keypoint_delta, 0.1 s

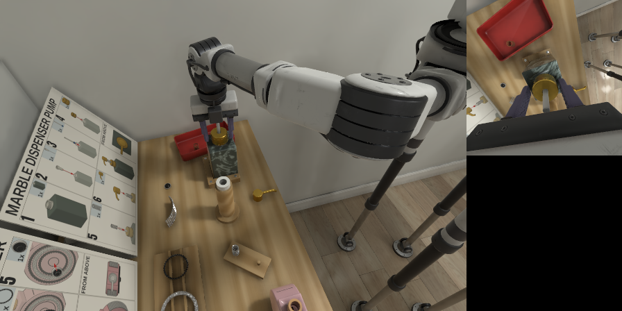R -69 488 528, 1 100 0, 99 -1 12, 56. Base. Camera 644, -4 74 68, 100 6 0

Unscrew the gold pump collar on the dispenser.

R501500501499500514500500485
